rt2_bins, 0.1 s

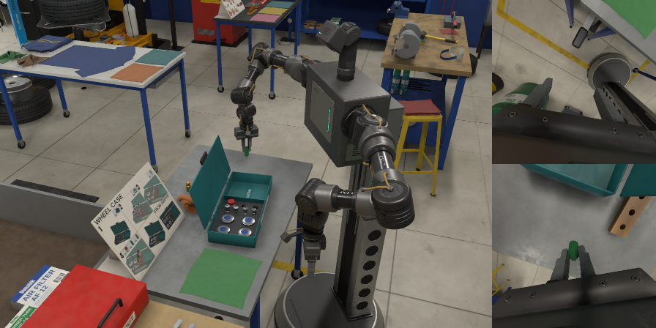R 311 -473 970, 1 -1 -100, 100 8 1, 18. L 328 450 1072, 0 0 -100, -26 -97 0, 79. Base. Camera 773 1464 2168, -19 -82 -54, -97 24 -2

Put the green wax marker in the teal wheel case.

0 130 146 129 128 128 142 255 128 128 128 128 128 128 71 128 128 128
